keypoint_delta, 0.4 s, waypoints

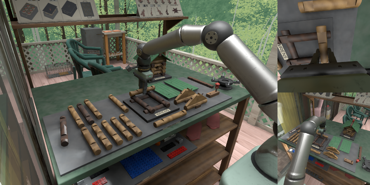R 22 428 892, -3 100 4, -55 -5 84, 26. Camera 504, 0 44 90, 100 0 0

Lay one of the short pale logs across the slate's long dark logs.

R501502500494499509505499492
